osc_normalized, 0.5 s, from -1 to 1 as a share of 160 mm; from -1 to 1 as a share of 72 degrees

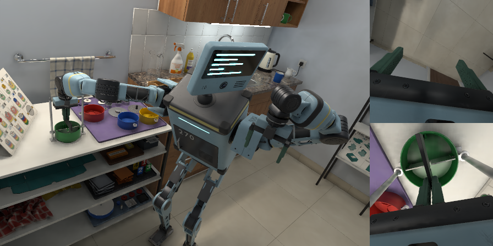R 371 -645 112, 0 0 -100, 95 -30 0, 5. L 305 341 425, 0 0 -100, 0 100 0, 110. Base. Camera 1134 427 921, -78 -38 -50, -53 82 20

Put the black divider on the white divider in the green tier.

[0.000, 0.000, -0.013, 0.000, 0.000, 0.000, 1.00, 0.000, 0.000, 0.000, 0.000, 0.000, 0.000, -1.00, 0.000, 0.000, 0.000]
